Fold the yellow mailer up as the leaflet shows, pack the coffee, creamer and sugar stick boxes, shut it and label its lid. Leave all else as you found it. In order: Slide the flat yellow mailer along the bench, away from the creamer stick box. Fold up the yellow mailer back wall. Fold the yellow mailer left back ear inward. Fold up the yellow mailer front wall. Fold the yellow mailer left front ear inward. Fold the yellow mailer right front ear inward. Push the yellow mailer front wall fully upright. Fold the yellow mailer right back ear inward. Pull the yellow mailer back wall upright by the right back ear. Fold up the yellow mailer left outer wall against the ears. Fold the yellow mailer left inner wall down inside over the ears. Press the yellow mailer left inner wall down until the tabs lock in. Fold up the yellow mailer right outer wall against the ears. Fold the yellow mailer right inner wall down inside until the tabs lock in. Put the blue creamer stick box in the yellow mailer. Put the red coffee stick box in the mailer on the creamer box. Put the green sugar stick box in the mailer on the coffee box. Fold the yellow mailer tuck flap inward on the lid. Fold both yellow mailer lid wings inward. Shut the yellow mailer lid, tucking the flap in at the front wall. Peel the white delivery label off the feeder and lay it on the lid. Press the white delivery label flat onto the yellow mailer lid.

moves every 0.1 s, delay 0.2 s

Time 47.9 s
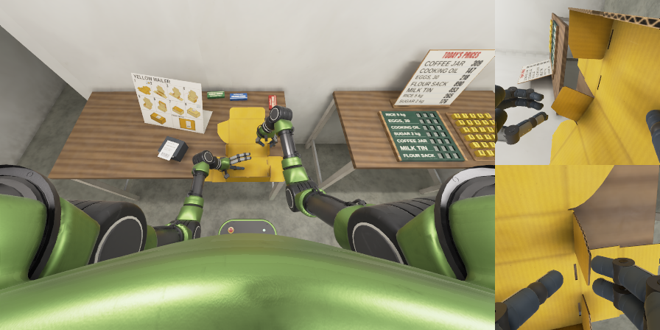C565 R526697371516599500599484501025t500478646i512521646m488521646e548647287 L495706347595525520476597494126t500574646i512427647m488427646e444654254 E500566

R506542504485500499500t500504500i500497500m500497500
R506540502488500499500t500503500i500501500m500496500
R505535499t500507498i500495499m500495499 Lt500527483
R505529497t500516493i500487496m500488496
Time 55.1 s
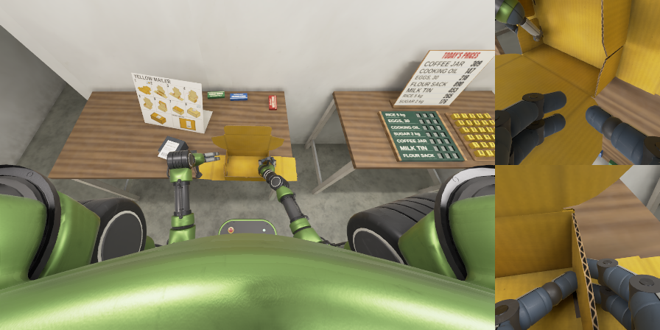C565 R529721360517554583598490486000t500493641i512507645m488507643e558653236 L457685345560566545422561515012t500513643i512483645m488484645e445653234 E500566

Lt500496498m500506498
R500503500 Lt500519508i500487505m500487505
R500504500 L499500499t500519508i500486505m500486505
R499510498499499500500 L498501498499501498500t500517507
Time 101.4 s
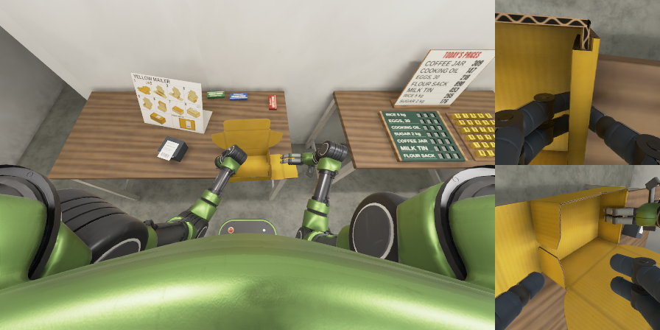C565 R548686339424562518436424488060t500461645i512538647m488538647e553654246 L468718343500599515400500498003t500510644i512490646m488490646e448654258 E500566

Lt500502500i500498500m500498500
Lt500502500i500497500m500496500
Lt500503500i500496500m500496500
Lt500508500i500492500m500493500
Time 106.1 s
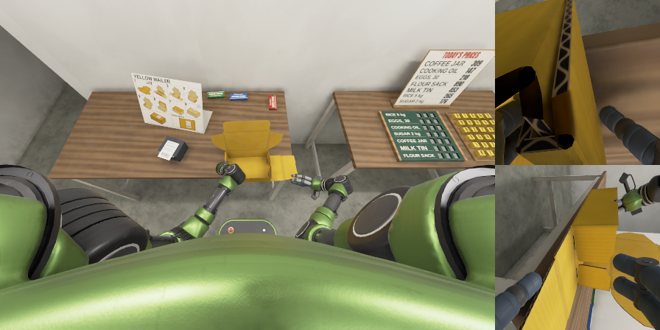C565 R563719326407521530477403496065t500458645i512540647m488540647e556654252 L471721346506590544403495525039t500529646i512474646m488472646e441654245 E500566

R496464517
R494456517
R492454522502501502500t500505500 Li500483503
R488455524503499506500t500509501
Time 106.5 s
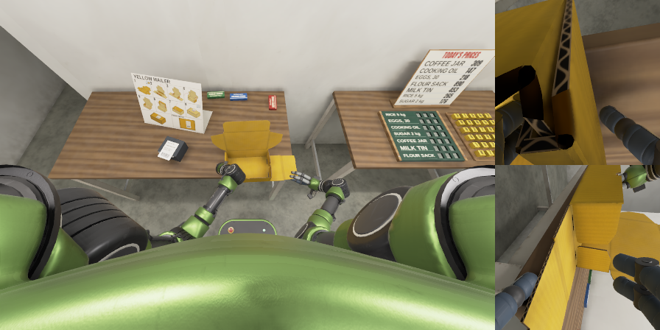C565 R562716331412520542476403496070t500453645i512540647m488540647e553654249 L471721346506590544403495524039t500529646i512474646m488472646e441654245 E500566

R483461518502498512500t500506500 Li500483503
R480463516502497517500 Li500483503
R476469515503497522500t500504500 Li500482503
R474476515503497526500
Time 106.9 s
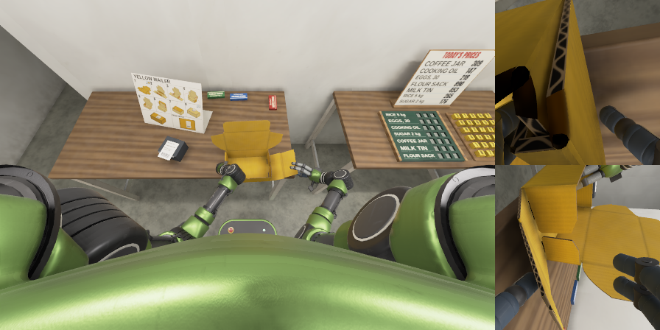C565 R559701338411515543481402495066t500458646i512540647m488540647e553654248 L471721345506590543403495524039t500529646i512473646m488472646e441654245 E500566

R472485513503498528500
R471494510503500528500t500501500
R472503506502501525500t500499500
R473511502501502523500 Li500481503
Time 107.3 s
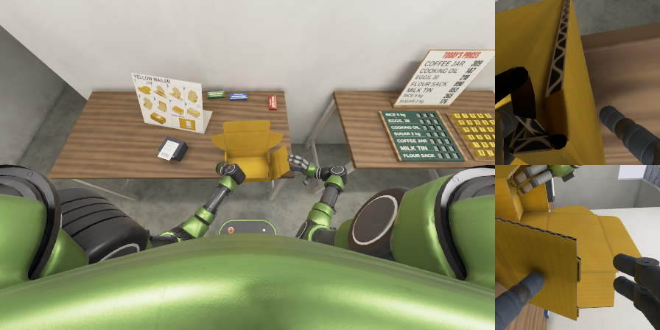C565 R550692343409488540510401491063t500461645i512540647m488540647e556654252 L471721346506590544403495524039t500529646i512473646m488472646e441654245 E500566

R477518500500503515500t500498500
R481524499499503505500t500497500
R483526499497502492500
R485523501495500480500t500496501 Li500480503
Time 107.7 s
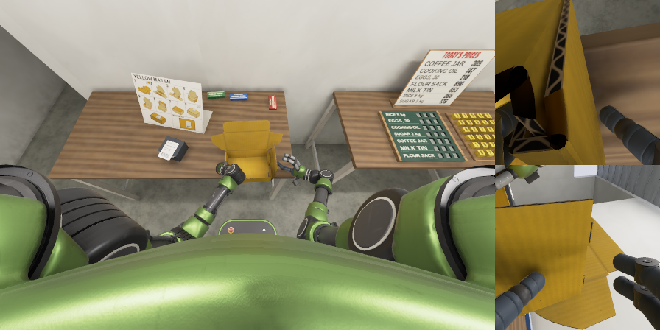C565 R541693344417463541536407489062t500461645i512540647m488540647e557654256 L471721346506590544403494524039t500529646i512473646m488472646e441654245 E500566

R488516501495500478500
R492510500496500484500t500491501
Rt500489501
Rt500488500
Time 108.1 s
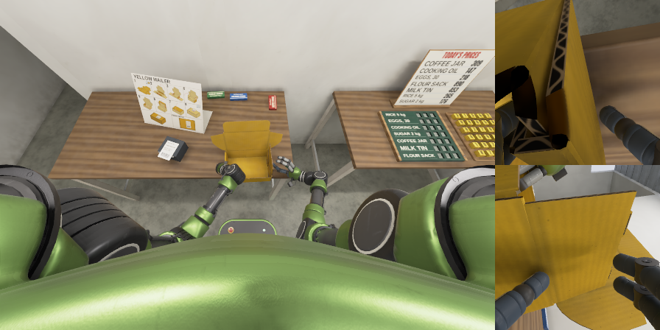C565 R537701345413477543521403492058t500465645i512540647m488540647e555654253 L471721346506590544403494524039t500529646i512473646m488472646e441654245 E500566

Rt500488500 Li500479503
Rt500488500
R496501500499498499500t500489500
R493500501498493491500 Li500478504
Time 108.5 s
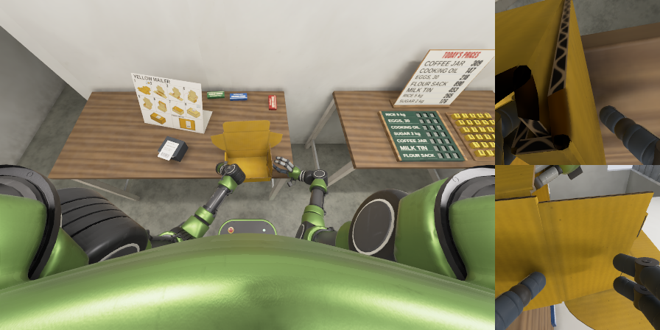C565 R536702345412484544515401494062t500461645i512540647m488540647e554654251 L471721346506590544403494524039t500529646i512473646m488472646e441654245 E500566

R490498503497486483500m500499500
R488498503496482477500t500492501
R487498503495480475500t500497501i500499500 Li500477503
R486499503495481474500t500506500i500496500m500496500
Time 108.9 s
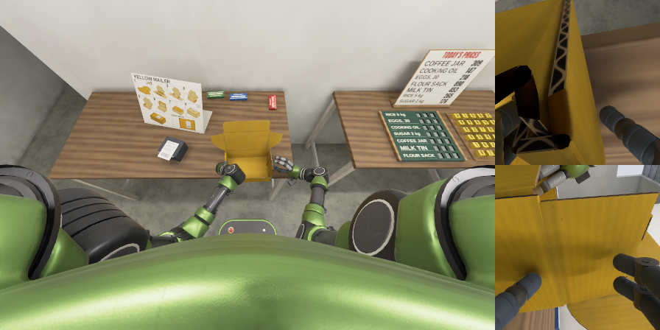C565 R535703345408493538506400496066t500457645i512540647m488540647e554654252 L471721346506590544403494524039t500529646i512473646m488472646e441654245 E500566

R485500502495482473500t500516498i500490499m500491499
R484501501496488471500t500522496i500484498m500486498 Li500476503
R484501500498493469500t500519497i500487498m500490498
R483501499500498468500t500510499i500494499m500497499
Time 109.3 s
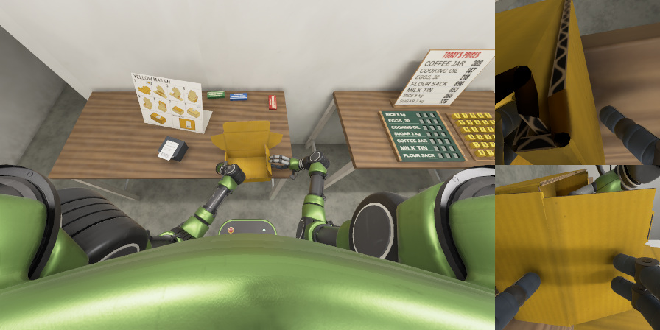C565 R532703346404524517475403499063t500458645i512539646m488537646e556654256 L471721346506590543403494525039t500529646i512473646m488472646e441654245 E500566

R482503499501500467500t500500501i500502501m500506501
R482506499501500467500t500492502i500509502m500512502
R483509499501500467500t500495502i500508502m500508502 Li500475503
R485513499501500468500t500493502i500508501m500506501
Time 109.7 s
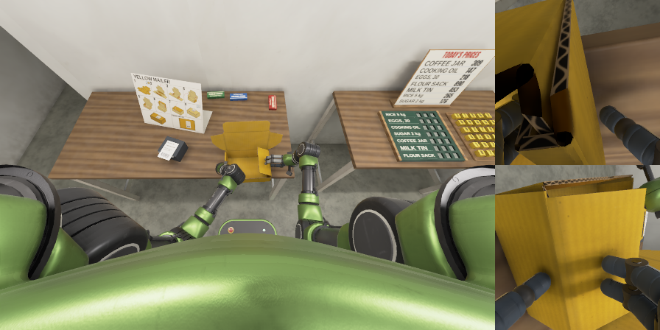C565 R528704346420559511441419498046t500467644i512530645m488529645e554654254 L471721346506590543403494525039t500529646i512473646m488472646e440654245 E500566

R489516500501501470500t500499501i500502500m500499500
R492518500501501474500t500505500i500496500m500496499 Li500475503
R495518500501501477500t500509499i500493499m500494499
R498515501501500483500i500493500
